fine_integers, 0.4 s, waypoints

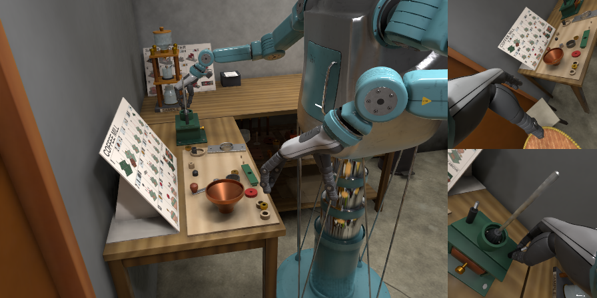R 485 -538 127, 3 -1 -100, 100 0 3, 2, tips 16 34 125, 17 57 126, 7 45 63. L 309 350 241, 0 0 -100, -86 50 0, 96, tips 15 12 123, 21 -106 124, 4 -106 125. Base. Camera 512 821 588, -12 -88 -46, -99 16 -5
48547,-53787,12719,21961,22000,224,221,1638,3367,12492,1673,5694,12575,680,4483,6260,30895,34997,24149,-15640,27202,4,9600,1513,1196,12310,2121,-10565,12424,412,-10619,12530,0,0,0

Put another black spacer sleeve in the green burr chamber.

48528,-53769,12727,21972,21995,212,654,1613,3018,12514,1645,6002,12616,679,4490,6260,30899,34996,24144,-15641,27202,5,9600,1513,1196,12310,2121,-10564,12425,412,-10618,12530,0,2,1
